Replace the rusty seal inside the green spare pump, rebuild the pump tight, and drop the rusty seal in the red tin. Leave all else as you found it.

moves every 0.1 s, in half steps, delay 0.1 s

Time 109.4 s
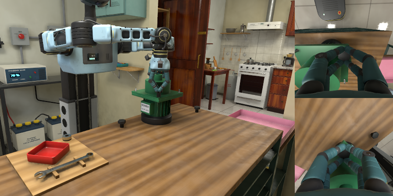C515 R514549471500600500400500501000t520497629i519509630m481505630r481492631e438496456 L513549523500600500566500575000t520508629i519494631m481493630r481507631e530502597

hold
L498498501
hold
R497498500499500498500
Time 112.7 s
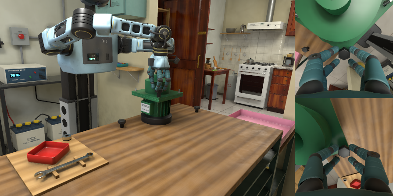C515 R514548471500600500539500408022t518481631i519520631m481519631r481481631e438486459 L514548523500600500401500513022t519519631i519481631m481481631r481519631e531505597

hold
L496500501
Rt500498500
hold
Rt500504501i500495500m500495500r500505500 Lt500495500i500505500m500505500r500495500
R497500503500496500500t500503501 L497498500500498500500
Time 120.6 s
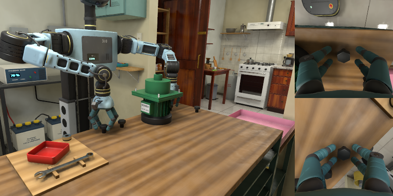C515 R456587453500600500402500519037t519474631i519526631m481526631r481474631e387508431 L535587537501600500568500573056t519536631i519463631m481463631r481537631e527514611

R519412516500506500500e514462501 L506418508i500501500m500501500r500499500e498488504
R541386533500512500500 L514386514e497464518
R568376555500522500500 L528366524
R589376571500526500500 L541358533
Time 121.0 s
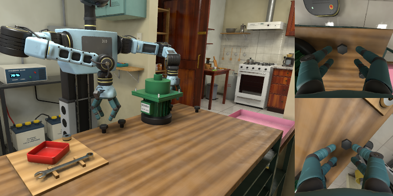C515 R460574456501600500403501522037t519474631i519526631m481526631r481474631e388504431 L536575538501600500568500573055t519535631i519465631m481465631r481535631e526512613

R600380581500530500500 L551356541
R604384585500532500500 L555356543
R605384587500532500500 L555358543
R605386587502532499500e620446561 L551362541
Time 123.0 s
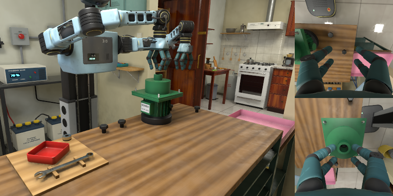C515 R514529497500600500429500570037t519474631i519526631m481526631r481474631e443483468 L552533550500600500568500573054t519535631i519465631m481465631r481535631e525500618

R498542501
R498560501
R498560501
R497544500
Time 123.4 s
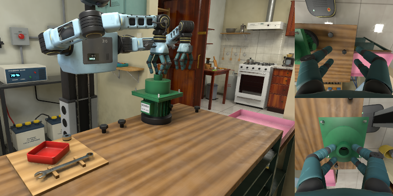C515 R514535497500600500429500571037t519474631i519526631m481526631r481474631e443485467 L552533550501600500568500573054t519535631i519465631m481465631r481535631e525500618

hold
L496498501
hold
R497500500
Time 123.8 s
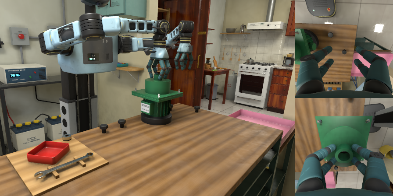C515 R514539497500600500429500571037t519474631i519526631m481526631r481474631e443488466 L552533550501600500568500573054t519535631i519465631m481465631r481535631e525500618

hold
Rt500505500i500495500m500495500r500505500
R496500498
Rt500505500i500495500r500505500
Rt500505500i500495500m500495500r500505500
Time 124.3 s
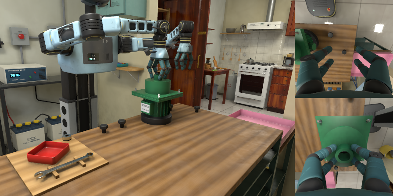C515 R514539497500600500429500571030t519477631i519523631m481523631r481477631e443488466 L552533550500600500568500573054t519535631i519465631m481465631r481535631e525500618

Rt500505500i500499500m500495500r500505500
Rt500501500m500498500r500505500
Rt500504498i500493498m500495498r500506498
Rt500512495i500480493m500482493r500517493
Rt500516494i500474490m500476490r500522490
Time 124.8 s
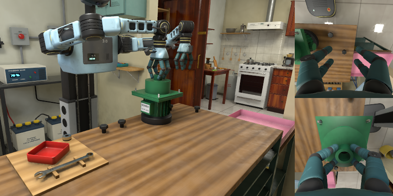C515 R514539497500600500429500571026t519480631i519522631m481521631r481481632e443488466 L552533550500600500568500573054t519535631i519465631m481465631r481535631e525500618

Ri500476490
Rt499516494i500475489
Rt499518493i500472487m500479490r500521490
Rt499520491i500469484m500477488r500523488
Rt499521491i500468483m500475487r500524487
hold
Rt499520491i500468484m500477488r500523488
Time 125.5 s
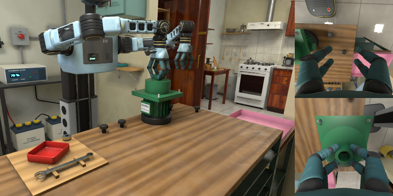C515 R514540497500600500429500571022t520482630i519520631m481514629r481487629e443488466 L552533550500600500568500573054t519535631i519465631m481465631r481535631e525500618

hold
R495494497
R493488498
R493468498
R494440500e500470516 L493498495
R495396497 L480496480500504500500
R492352496r500521489 L461496457500506500500
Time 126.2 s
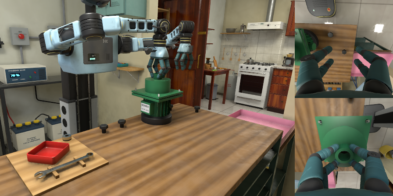C515 R514537497500600500429500571022t520482630i519520631m481514629r481488629e443487466 L552533549500600500568500573054t519535631i519465631m481465631r481535631e525500618

R488330489 L435494421500512500500
R482324476 L414494389500516500500
R471340451e485440531 L399492368500520500500e529484392
R460366422e474448506 L391492356500520500500e524480377
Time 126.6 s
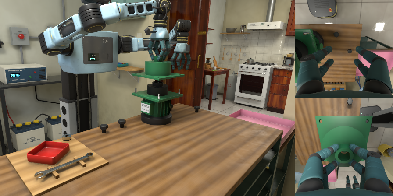C515 R513514495500600500429500571022t520482630i519520631m481514629r481488629e442478471 L545533540500600500572500570054t519535631i519465631m481465631r481535631e527500611

R448426395e457472455 L387492355498520501500
R440488377i501468483m501478489r501521489e444500416 L386490353498520501500
R438550374e438526393 L387492355498522501500
R440588377498500501500e435544393 L393498362498520501500
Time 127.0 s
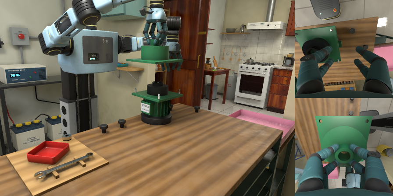C515 R507500481500600500429500571022t520482630i519520631m481514629r481488629e436472466 L529532518500600501579499561054t519535631i519465631m481465631r481535631e530496591

R444610388e434556401 L415516394498516501500
R446618393e433558412 L442532431
R449620399i501468483m501479489r501520489e437558425 L467532468497506500500
R451622402e438558437 L485522489
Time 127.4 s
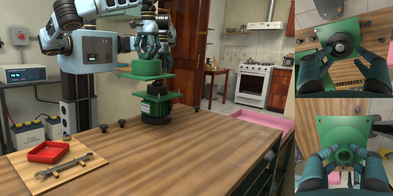C515 R499516462500600500429500571022t520482630i519520631m481513629r481488629e425479449 L515534499500600501584500554054t519535631i519465631m481465631r481535631e528495572

R452626407i501468483m501479490r501520490e445558447
R457632413e450562456
R462640427e460564466
R469646442e474564475
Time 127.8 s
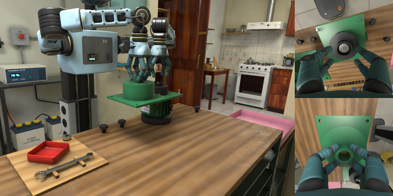C515 R492537447500600500429500571022t520482630i519520631m481513629r481488629e416489440 L513536497500600500585500553054t519535631i519465631m481465631r481535631e528496571

R480650464i501467483m501479489r501520490e487566485
R489646483e499562493
R495622497i501467482m501479489r501520490e507552499
R497590503i501467482m501479489r501520490
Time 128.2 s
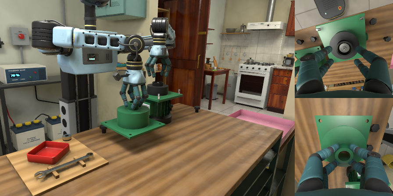C515 R489561439500600500429499571022t520482630i519520631m481513629r481488629e412499436 L513536497500600500585500553054t519535631i519465631m481465631r481535631e528496571

R498550504499498498500i501467482m501479489r501520490
Ri501467482m501479489r501520490
Ri501467482m502479489r502520490
Ri501467482m502479489r502520490
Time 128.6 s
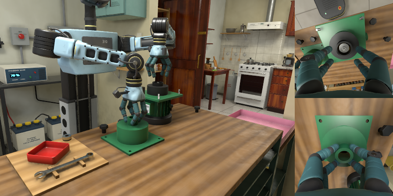C515 R488574438500600500429500570022t520482630i519520631m481513629r481488629e412504436 L514536497500600500585500553054t519535631i519465631m481465631r481535631e528497571

Ri502467483m502479490r502520491
Ri502467483m502480490r502520491
Ri502467482m502480490r502520490
Rt498521491i502467482m502480490r502520490
Ri502467482m502480490r502520490 L498498504
Ri502467482m502480490r502520490 L500498506
Ri502467482m502480490r502520490
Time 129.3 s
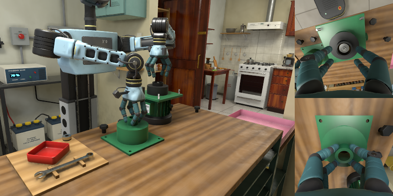C515 R488574438500600500429500570022t520482630i519520631m481513629r481488630e413504436 L513536497500600500585500553054t519535631i519465631m481465631r481535631e528497571

Ri502467482m502480490r502519490
Ri502467482m502480490r502519490
Ri502467482m502480490r502519490
Ri502467482m502480490r502519490
Ri502467482m502480490r502519491
R497500503t499511496i501482493m501489496r501510496 L497510503
Rt500501500i500500499m500499500r500500499 L497530503
Rt500498500i500502500m500502500r500498500 L497548503
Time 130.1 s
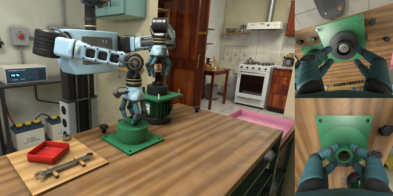C515 R488574439500600500429500570023t519481630i519520631m481513629r481488630e413504436 L514537497500600500585500553054t519535631i519465631m481465631r481535631e528497571

Rt500496500i500504500m500504500r500496500 L497560503
R498486501t499493500i500507500m500510500r500489501 L498552501
R498460501t499492500i500507500m500513501r500486501 L497534503
R488426489500504500500t499495500i500504500m500512501r500487501
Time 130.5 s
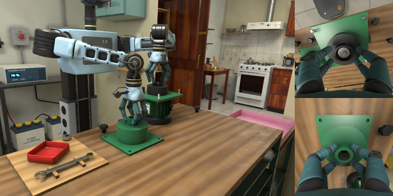C515 R488574439500600500429500570032t520477631i519525631m481517630r481483630e413504436 L513545497500600500585500553054t519535631i519465631m481465631r481535631e528500572

R471392469500508500500t500499500i500501500m500506501r500494501
R451372445500514500500t500501500i500499500e451452486
R434364425500518500500e443448485
R431378422500520500500m500499500e446454488
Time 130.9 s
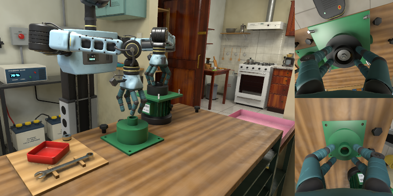C515 R485560435500600500431500572040t519472631i519528631m481528631r481472631e408499435 L513547497500600500585500553054t519535631i519465631m481465631r481535631e529501572

R440400433500518500500i500499500e455464494
R457430453
R475460474
hold
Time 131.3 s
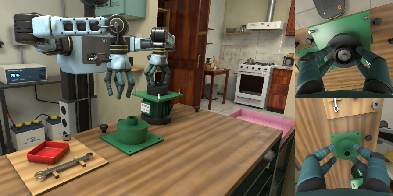C515 R476543424501600500438501579039t519473631i519528631m481527631r481473631e399493433 L513547497500600500585500553054t519535631i519465631m481465631r481535631e529501572

R496492498500502503500
hold
hold
hold
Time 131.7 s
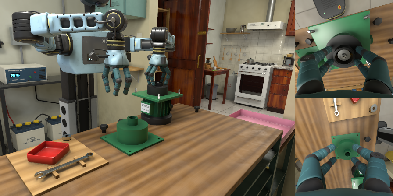C515 R475541422500600500439500579039t519473631i519527631m481527631r481473631e399492433 L513547497500600500585500553054t519535631i519465631m481465631r481535631e529501572

R498500501499500498500
R502504493496506495500
R509512479491514489500
R516522460486526480500
R525530440480536470500
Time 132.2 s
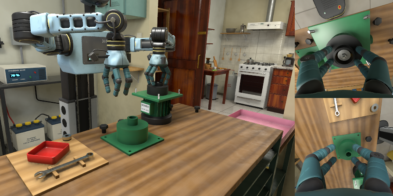C515 R475542421502600498441502581039t519473631i519527631m481527631r481473631e398492433 L513547497500600500585500553054t519535631i519465631m481465631r481535631e529501572

R531534419472546458500
R536534401469554445500
R539530388466558432500
R541518381467558418500
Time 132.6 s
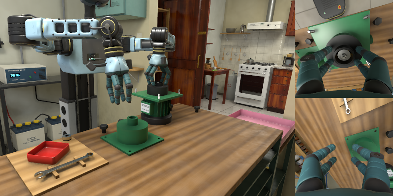C515 R480547409518597484463522590038t519473631i519527631m481527631r481473631e395496432 L513547497500600500585500553054t519535631i519465631m481465631r481535631e529501572

R538506387471554407500
R535490402476542397500
R530472427481524391500e425538501
R532448457482502389500e430532504 L500500503e499500496
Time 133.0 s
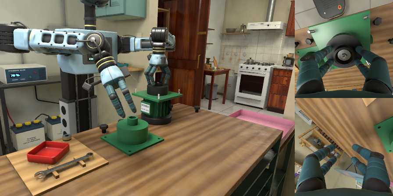C515 R488549390549577459506544590038t519473631i519527631m481527631r481473631e385502431 L513547497500600500585500553054t519535631i519465631m481465631r481535631e529501572

R538420489480474396500e446524507
R548402522473446415500e469512503
R550406552464424442500e493504501 Le500500497
R543436579461412470500e510496499 Le500502497
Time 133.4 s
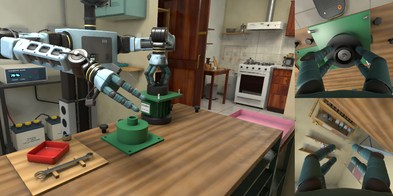C515 R494538384583534457527544586038t519473631i519527631m481527631r481473631e376506431 L513547497500600500585500553054t519535631i519465631m481465631r481535631e529501572

R524484593464406501500e519494497 Le500504497
R495538593469408532500e523492496
R458592577475416560500e523494496
R422626550479430583500e526490496
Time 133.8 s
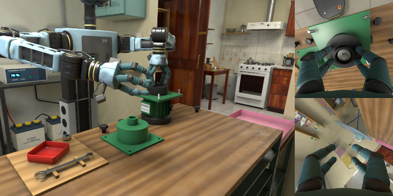C515 R500531397598521495491559580038t519473631i519527631m481527631r481473631e377505431 L513547497500600500585500553054t519535631i519465631m481465631r481535631e529501572

R388642514483448601500e523488499
R363640480484468611500e527486498
R344624452482486615500e526486499
R334598434480502612500e524490498
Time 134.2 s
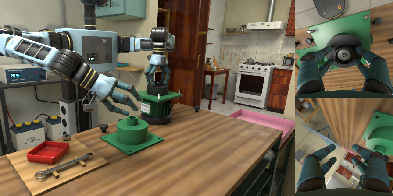C515 R486552403575563521441550564038t519473631i519527631m481527631r481473631e380503431 L513547497500600500585500553054t519535631i519465631m481465631r481535631e529502572

R334570425479514605500e523488499
R344542425477520593500e518490500
R364520432478524579500e520492499
R387506444481522564500
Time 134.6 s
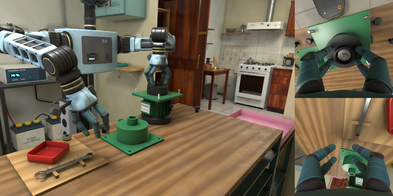C515 R460566392531594512424517563038t519473631i519527631m481527631r481473631e382502431 L513547497500600500585500553054t519535631i519465631m481465631r481535631e529501572

R417498461485518547500
R447496474489512530500
hold
hold
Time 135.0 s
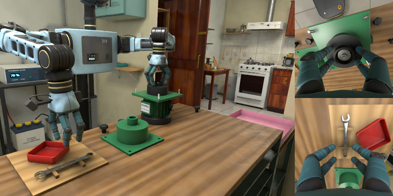C515 R444568384504600502428502569038t519473631i519527631m481527631r481473631e383501431 L513547497500600500585500553054t519535631i519465631m481465631r481535631e529502572

hold
hold
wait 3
R501496507
hold
